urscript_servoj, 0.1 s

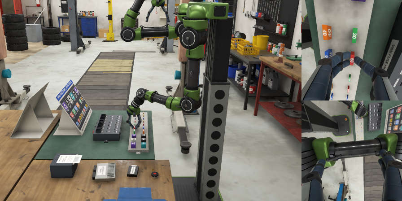R joints 0 78 130 0 111 0, 258 -223 1500, 0 0 -100, 100 0 0, 126, tips 0 -75 146, 12 74 147, -12 74 147. L joints -37 -7 100 -24 -65 -138, 409 18 823, -5 0 -100, 100 1 -5, 7, tips 0 13 145, 12 -11 147, -12 -11 147. Torso joints 701. Base. Camera 358 1816 1647, -3 -94 -33, -100 2 2
servoj([0.0074, 1.3684, 2.2707, 0.0053, 1.9460, -0.0035]) # right
rq_move(0) # right
set_thumb([0.000, -0.075, 0.146]) # right
set_index([0.012, 0.074, 0.147]) # right
set_middle([-0.012, 0.074, 0.147]) # right
servoj([-0.6474, -0.1203, 1.7539, -0.4179, -1.1291, -2.4072]) # left
rq_move(242) # left
set_thumb([0.000, 0.013, 0.145]) # left
set_index([0.012, -0.011, 0.147]) # left
set_middle([-0.012, -0.011, 0.147]) # left
set_torso([0.701])
set_base([0.000, 0.000, 0.0000])

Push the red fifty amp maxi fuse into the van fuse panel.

servoj([-0.6470, -0.1211, 1.7677, -0.4151, -1.1408, -2.4136]) # left
rq_move(255) # left
set_thumb([0.000, 0.009, 0.144]) # left
set_index([0.012, -0.007, 0.146]) # left
set_middle([-0.012, -0.007, 0.146]) # left
set_base([0.000, 0.000, -0.0002])
